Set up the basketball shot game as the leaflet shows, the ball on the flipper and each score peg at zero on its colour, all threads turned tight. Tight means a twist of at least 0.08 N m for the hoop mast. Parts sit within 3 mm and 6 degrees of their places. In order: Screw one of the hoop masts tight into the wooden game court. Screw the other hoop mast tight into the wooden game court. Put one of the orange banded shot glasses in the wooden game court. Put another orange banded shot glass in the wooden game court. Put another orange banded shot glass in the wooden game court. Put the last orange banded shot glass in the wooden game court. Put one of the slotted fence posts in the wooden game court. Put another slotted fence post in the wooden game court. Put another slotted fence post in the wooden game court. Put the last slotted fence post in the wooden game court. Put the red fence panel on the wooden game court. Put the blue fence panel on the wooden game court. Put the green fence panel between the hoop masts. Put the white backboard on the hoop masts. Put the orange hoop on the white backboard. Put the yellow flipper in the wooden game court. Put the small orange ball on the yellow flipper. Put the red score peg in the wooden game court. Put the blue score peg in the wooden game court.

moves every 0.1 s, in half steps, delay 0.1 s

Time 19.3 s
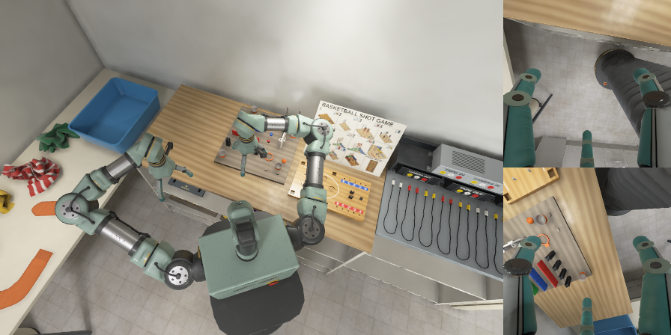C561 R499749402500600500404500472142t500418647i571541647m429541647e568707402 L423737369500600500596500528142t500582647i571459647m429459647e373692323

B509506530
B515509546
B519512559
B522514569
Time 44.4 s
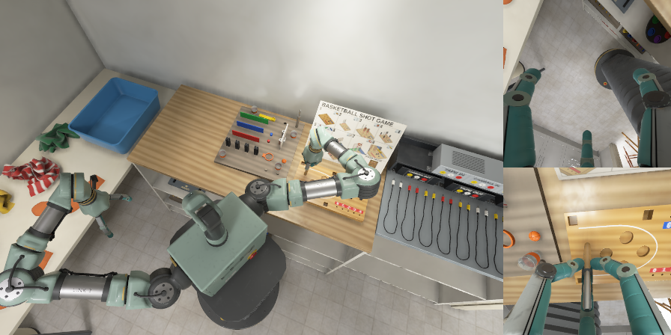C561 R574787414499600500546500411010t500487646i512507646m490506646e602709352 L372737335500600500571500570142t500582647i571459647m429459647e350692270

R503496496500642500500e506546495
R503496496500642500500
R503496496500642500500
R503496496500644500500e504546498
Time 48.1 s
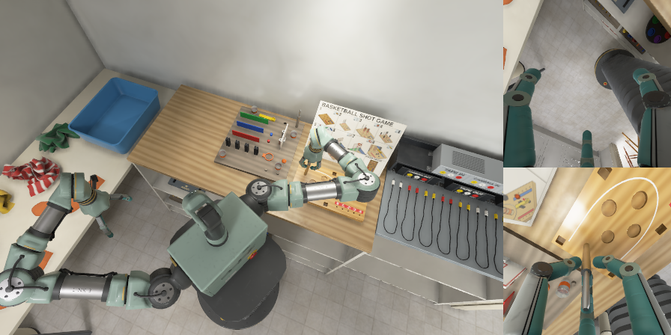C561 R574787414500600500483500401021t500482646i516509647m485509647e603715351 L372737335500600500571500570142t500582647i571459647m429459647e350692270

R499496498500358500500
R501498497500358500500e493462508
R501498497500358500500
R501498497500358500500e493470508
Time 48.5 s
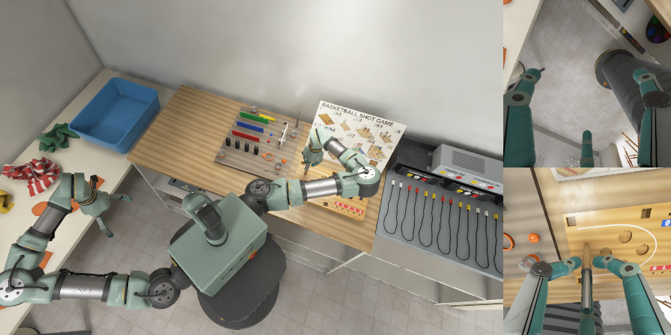C561 R574787414500600500569500428021t500481646i516509647m484509647e601707353 L372737335500600500571500570142t500582647i571459647m429459647e350692270

R501496497500358500500
R498496496500358500500e493472508
R501496497500356500500
R499498498501356502500
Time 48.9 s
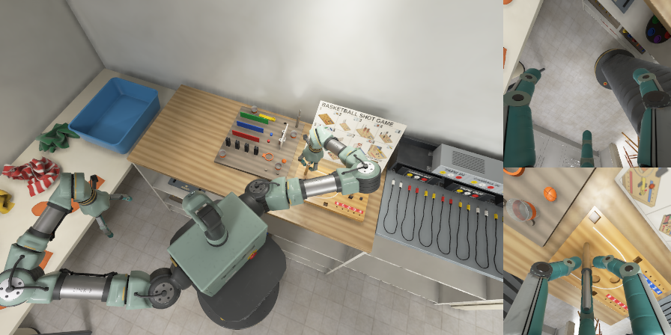C561 R574787414500600500600499492021t500481646i516509647m484509647e600703354 L372737335500600500571500570142t500582647i571459647m429459647e350692270

R501498497500358500500e491474509
R501498497500366500500
R501496497500404500500
R501496497500448500500
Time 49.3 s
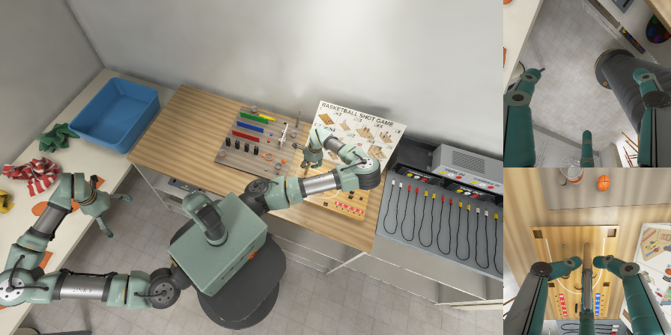C561 R574787414501600500574500567021t500481646i516509647m484509647e598698355 L372737335500600500571500570142t500582647i571459647m429459647e350692270

hold
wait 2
Rt500503501i496498500m504498500
Rt500504501m505498500
Rt500504500i496498500m505498500
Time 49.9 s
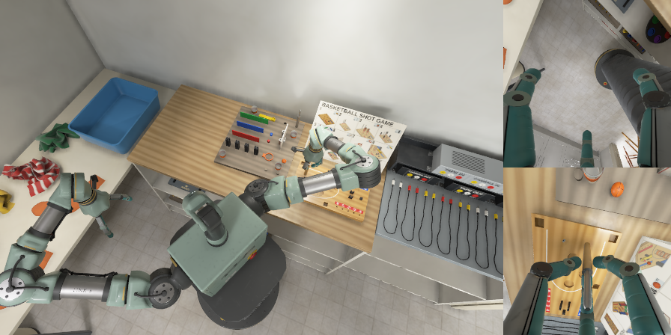C561 R574787414500600500564500576019t500483647i515509647m485508647e598697356 L372737335500600500571500570142t500582647i571459647m429459647e350692270

Rt500506500i495497500m505497500
Rt500502500i499500500m505497500
Rt500504498i495497497m505497497
Rt500509494i488493492m512493492
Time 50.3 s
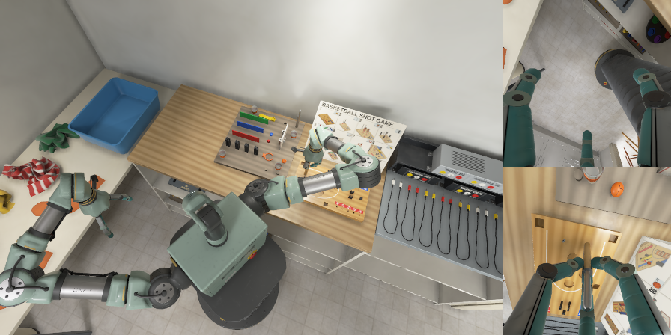C561 R574787414500600500565500576013t500485648i513508648m488507648e598697356 L372737335500600500571500570142t500582647i571459647m429459647e350692270

Rt500511494i485491491m514492491
R501498497500508500500i486492492
R500496496500546500500m513493492
R500496496501590502500e506518495
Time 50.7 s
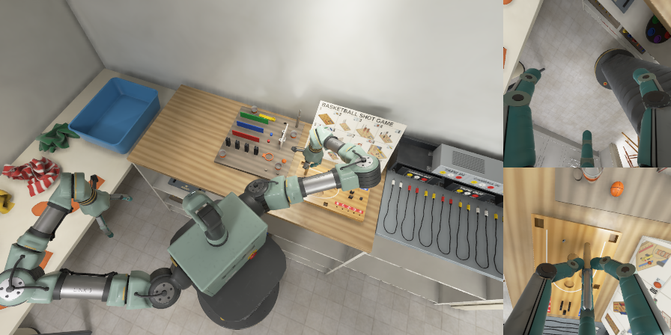C561 R574787414500600500569500572011t500486646i512507646m489506646e598697356 L372737335500600500571500570142t500582647i571459647m429459647e350692270

R499496498501626502500e511528490
R501496497500640500500t500511495i486492492m513492492
R501496497500642500500t500512494i484491490m515491490e510532493
R501496497500642500500t500514493i482490489m517490489
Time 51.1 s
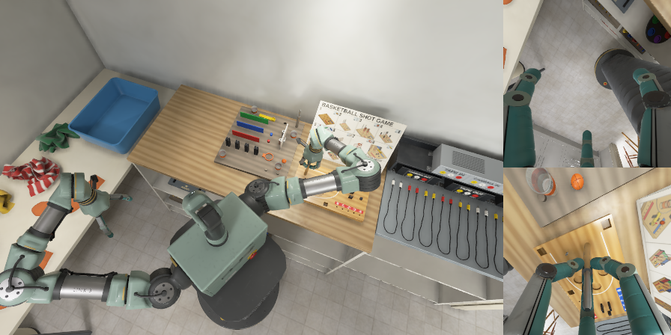C561 R574787414500600500599500515011t500486646i512507646m490506646e599700355 L372737335500600500571500570142t500582647i571459647m429459647e350692270

R499496498502642499500t500515492i481490488m517490488e511538490
R501496497500642500500
R501496497500642500500i482490489
R501496497500644500500e508536494
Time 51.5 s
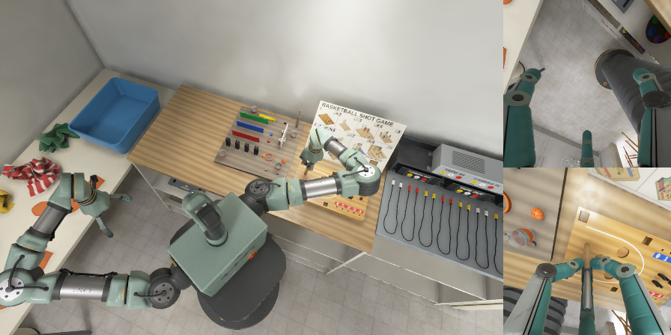C561 R574787414500600500578500437010t500486646i512507646m490506646e601706353 L372737335500600500571500570142t500582647i571459647m429459647e350692270

R501496497500644500500
R501496497500644500500
R503494496500642500500e504538495
R503494496500642500500
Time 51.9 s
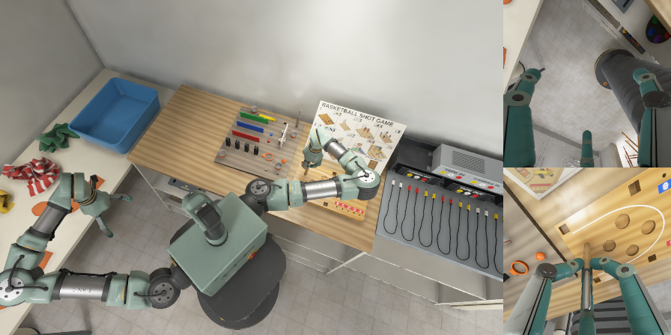C561 R574787414499600500495500400010t500486646i512507646m489506646e602713351 L372737335500600500571500570142t500582647i571459647m429459647e350692270

R503494496500642500500e504546495
R503494496500642500500
R503494496500642500500e504546498
R503494496500644500500
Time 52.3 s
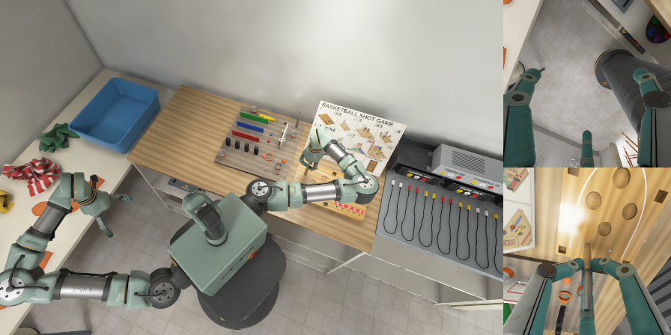C561 R574787415499600500430500428010t500487646i511507646m489506646e603719350 L372737335500600500571500570142t500582647i571459647m429459647e350692270

R500494496500644500500e501552502 Le499502503
R500494496500644500500
R500494496500642500500
R500494496500642500500e497552504
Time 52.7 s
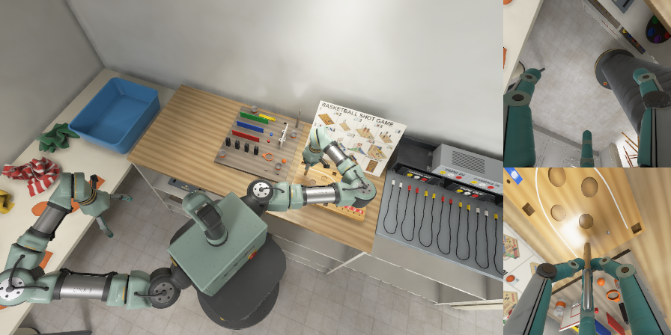C561 R574787415500600501400500504010t500487646i512507646m489507646e603728350 L372737335500600500571500570142t500582647i571459647m429459647e350692270

R500494496500642500500
R500494496500642500500
R500494496500642500500
R500494496500634500500e494548510
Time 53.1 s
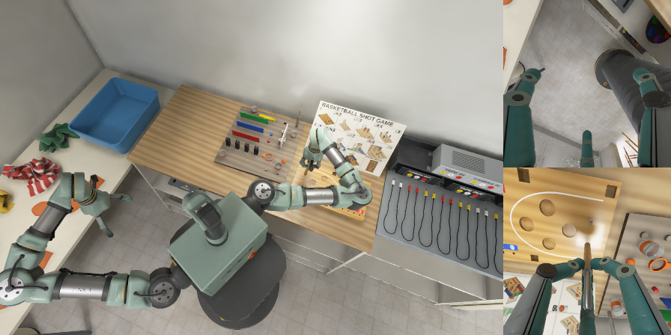C561 R574787414500600500444500583010t500487646i512507646m489507646e602738351 L372737335500600500571500570142t500582647i571459647m429459647e350692270

R500494496501596502500
R500494496501552502500
hold
hold
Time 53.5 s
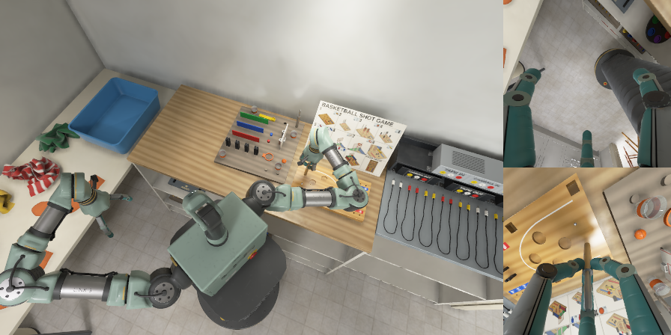C561 R574787414500600501483499599010t500487646i512507646m489507646e602743351 L372737335500600500571500570142t500582647i571459647m429459647e350693270

hold
Rt500510495i486491492m514491492
R500494496500490500500t500504499i495497498m505497498
R500494496499452498500t500499500i501500500m499500500
R501494497499408498500t500498500i502501500m498501500
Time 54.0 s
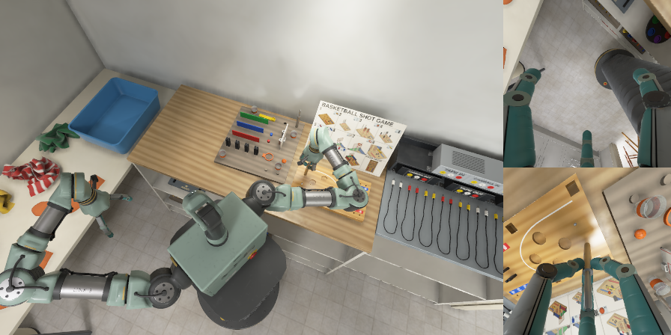C561 R574787414500600501481499598012t500487647i512508647m489507647e602743351 L372737335500600500571500570142t500582647i571459647m429459647e350692270

R501496497502374499500t500497499i503501499m498502499e505454497
R499496498500362500500t500496499i503501499m498502499
R499498498500360500500t500497500
R499498498500358500500m498501500e504446500
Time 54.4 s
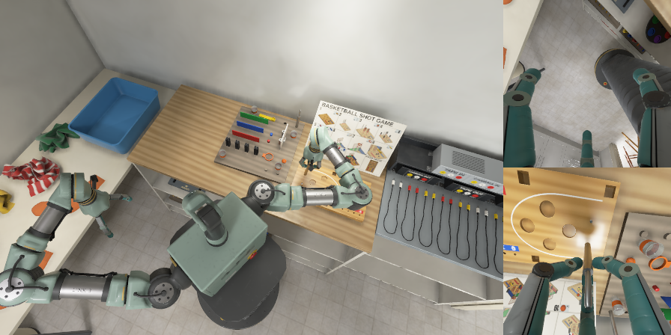C561 R574787414500600500422500563018t500483646i515509646m486509646e603736350 L372737335500600500571500570142t500582647i571459647m429459647e350692270

R501498497500358500500
R501496497500358500500e502458499
R500496496500358500500t500499500m499500500
R498496496500358500500
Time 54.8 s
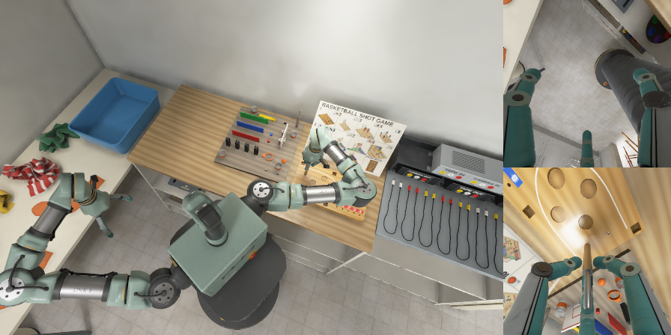C561 R574787414500600500401500485021t500482646i516510646m485509646e603727350 L372737335500600500571500570142t500582647i571459647m429459647e350692270

R501498497500358500500e499454503
R501498497502358499500
R501498497501358502500
R500498496500358500500e496458505
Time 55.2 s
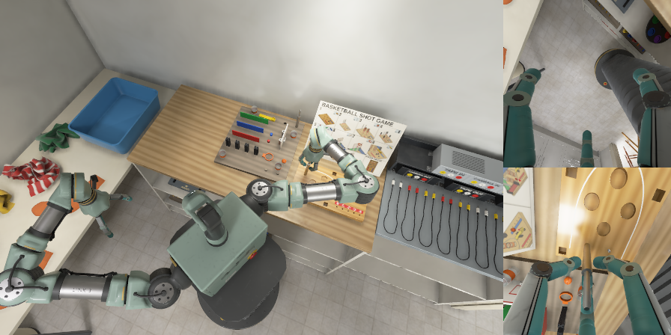C561 R574787414500600500444500417022t500481646i516510646m484509646e603719351 L372737335500600500571500570142t500582647i571459647m429459647e350692270

R501496497500358500500
R499496498502358499500
R499496498500358500500e493458508
R500498496500358500500
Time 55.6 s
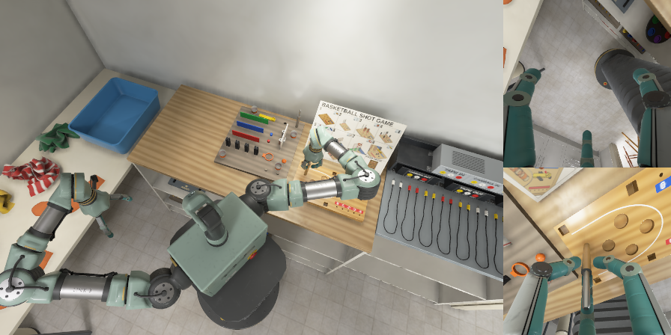C561 R574787414500600500534500406022t500481646i516510646m484509646e602710352 L372737335500600500571500570142t500582647i571459647m429459647e350692270

R501498497500358500500e493468508
R501496497500358500500
R501496497500358500500e493470508
R501498497500356500500
